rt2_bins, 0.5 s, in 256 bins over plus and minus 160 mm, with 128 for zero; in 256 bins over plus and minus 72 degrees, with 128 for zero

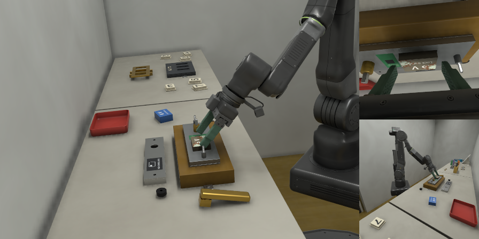R 307 403 934, 47 41 -78, -66 75 0, 80. Base. Camera -263 1185 1394, 59 -71 -39, -79 -61 -9

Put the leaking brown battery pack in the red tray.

0 128 129 121 128 128 128 70 128 128 128
